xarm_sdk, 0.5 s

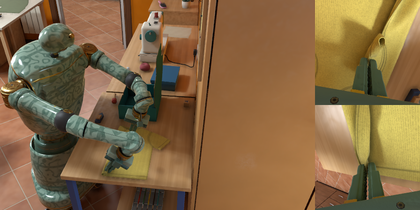R 605 -209 28, -53 -21 -82, 75 34 -57, 5. L 567 25 50, -29 -13 -95, -87 -38 32, 3. Base. Camera 1265 -901 1026, -42 70 -58, 86 51 0
right.set_servo_cartesian([604.6, -208.7, 28.3, -145.4, -1.2, 113.4])
right.set_gripper_position(39)
left.set_servo_cartesian([566.6, 24.7, 50.1, 161.5, -0.3, -66.4])
left.set_gripper_position(23)
base.move(0.0, 0.0, 0.0)

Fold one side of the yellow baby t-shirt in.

right.set_servo_cartesian([607.3, -206.9, 24.0, -144.3, -1.0, 113.4])
right.set_gripper_position(53)
left.set_servo_cartesian([574.5, 27.2, 34.3, 161.2, -0.4, -66.4])
left.set_gripper_position(0)
